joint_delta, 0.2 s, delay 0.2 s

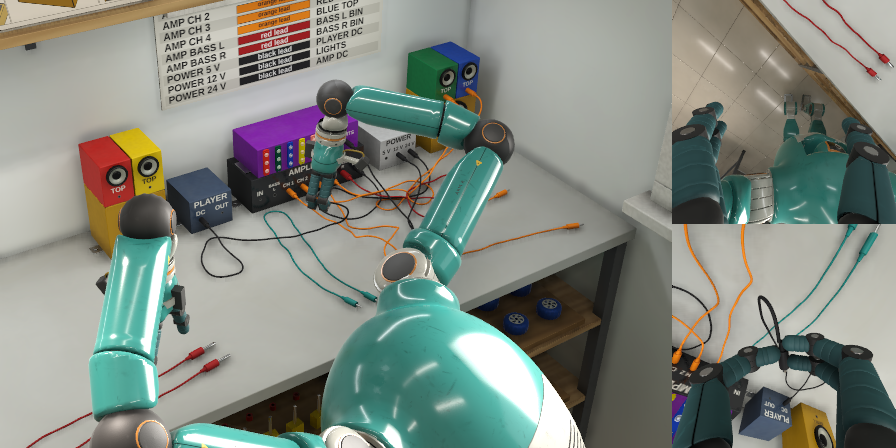R joints 99 137 -56 113 123 -92 -82, 334 -485 122, 9 6 -99, -2 100 5, 4, tips 0 -12 130, 12 7 131, -12 10 131. L joints 157 74 -73 105 -46 113 -14, 372 167 258, 0 0 -100, 0 -100 0, 126, tips 0 75 145, 12 -74 147, -12 -74 147. Torso joints 323. Base. Camera -162 1151 1231, 23 -80 -56, -96 -28 2

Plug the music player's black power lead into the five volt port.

R478534450323483440403496t500515491i500489493m500487492 L500499500500500500500500 B500500500
